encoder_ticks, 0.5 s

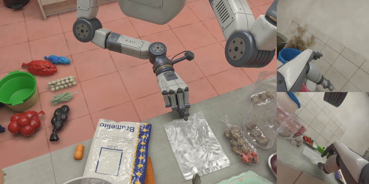R joints 28 1 -92 92 -56 -54 86, 341 237 816, 58 47 -67, 52 42 74, 10, tips 15 29 124, 15 65 125, 6 44 73, -10 41 63, -22 40 57. L joints 69 31 31 115 -12 -90 52, 378 548 1317, 94 30 -17, 25 -93 -27, 96, tips 15 12 123, 21 -106 124, 4 -106 125, -13 -107 122, -28 -104 102. Torso joints 527. Camera 757 275 1459, -55 -24 -80, -40 92 0
2366,2060,997,3094,1410,1437,3032,10,15,29,124,15,65,125,6,44,73,-10,41,63,-22,40,57,2829,2406,2404,3355,1910,1024,2641,96,15,12,123,21,-106,124,4,-106,125,-13,-107,122,-28,-104,102,527

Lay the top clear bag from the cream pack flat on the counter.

2333,2119,979,3200,1395,1398,2993,12,15,28,124,15,65,125,6,44,74,-10,40,66,-21,39,60,2829,2406,2403,3355,1909,1024,2642,96,15,12,123,21,-106,124,4,-106,125,-13,-107,122,-28,-104,102,527
